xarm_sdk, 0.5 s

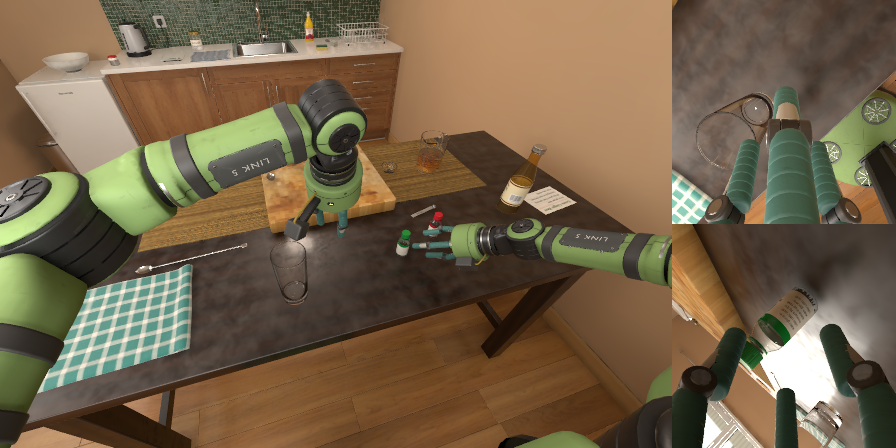R 526 -374 73, 64 46 -62, -50 -36 -79, 53. L 489 -124 255, 27 -9 -96, -37 -93 -2, 39. Camera 129 -23 607, 69 -20 -69, -27 -96 0
right.set_servo_cartesian([526.4, -374.0, 73.2, -128.0, -0.1, -54.4])
right.set_gripper_position(446)
left.set_servo_cartesian([489.2, -123.6, 255.2, -179.0, -16.7, -21.9])
left.set_gripper_position(326)

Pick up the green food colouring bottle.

right.set_servo_cartesian([526.9, -372.9, 68.0, -128.1, 0.0, -54.4])
left.set_servo_cartesian([492.9, -127.7, 251.0, -176.8, -16.1, -25.4])
